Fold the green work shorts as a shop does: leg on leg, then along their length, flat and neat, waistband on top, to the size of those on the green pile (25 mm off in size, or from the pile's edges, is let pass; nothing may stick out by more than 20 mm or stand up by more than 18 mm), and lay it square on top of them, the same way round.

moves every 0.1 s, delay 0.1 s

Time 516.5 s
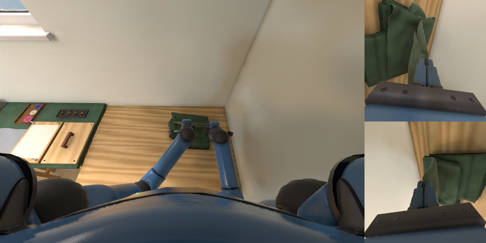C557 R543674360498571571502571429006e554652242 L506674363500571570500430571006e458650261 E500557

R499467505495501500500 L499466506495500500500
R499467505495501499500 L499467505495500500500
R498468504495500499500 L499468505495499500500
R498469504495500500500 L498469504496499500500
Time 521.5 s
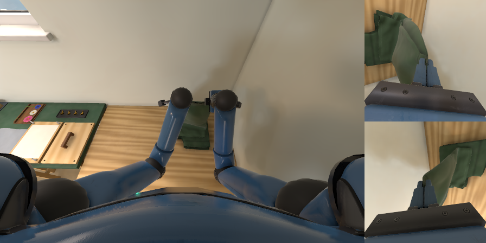C557 R536627365498577564502564423006e547645279 L499627367500577564500436577006e470640283 E500557

R504498514 L504497515501500500500
R505498517501500500500 L505498518
R505498517 L505498518501500500500
R504499516501500500500 L504498517
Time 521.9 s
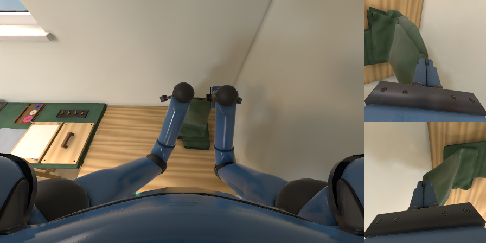C557 R538627370498576565502565424006e547644282 L501627374500576565500435576006e471638286 E500557

R503499515 L503498516501500500500
R502499515501500500500 L502499516502500500500
R502500515502500500500 L502500517
R502500516 L502500517
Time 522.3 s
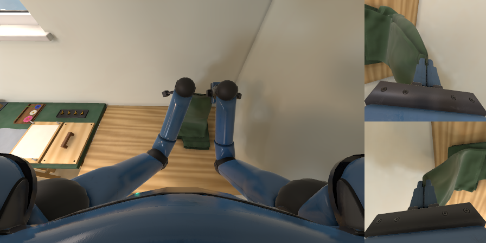C557 R539627379498575566502566425006e548642286 L502627383500575566500434575006e472635291 E500557

R503501515501500500500 L502500516502500500500
R503501514501500500500 L502500515
R502500511502500500500 L502501512
R500500508 L501500508501500500500
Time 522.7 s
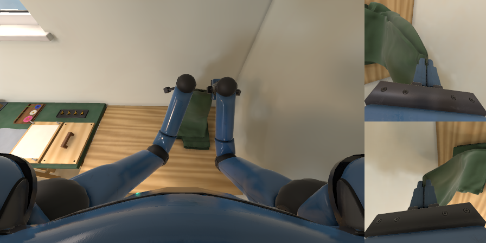C557 R540627384498574567502567426006e548641288 L503627389500574567500433574006e473633294 E500557

R500500504 L500499504
hold
hold
hold
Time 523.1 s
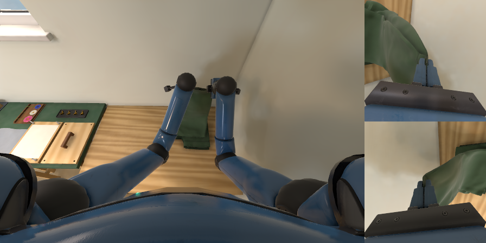C557 R540628386498573568502568427006e548640289 L503627391499574568500432574006e473632295 E500557

hold
hold
hold
L500499499
